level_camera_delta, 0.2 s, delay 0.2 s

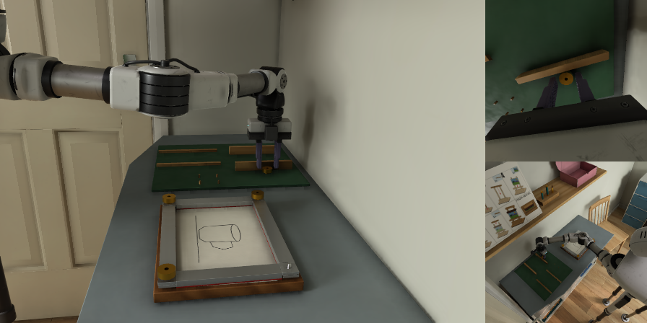R 77 366 1015, 0 100 0, 100 0 9, 35. Base. Camera 402, 1 34 94, 100 -2 0

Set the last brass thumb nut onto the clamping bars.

R500511500500500500478 B500500500
